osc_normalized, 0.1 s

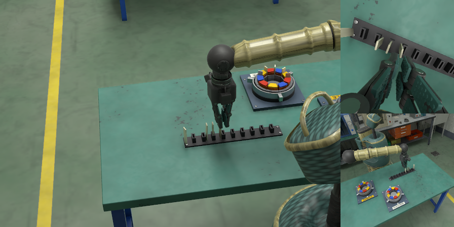R 641 -121 101, -1 0 -100, -35 -94 0, 9. Base. Camera -492 737 1234, 68 -40 -61, -54 -84 -6

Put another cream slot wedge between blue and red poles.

[0.009, -0.004, -0.043, 0.000, 0.000, 0.000, 0.83, 0.000, 0.000, 0.000]
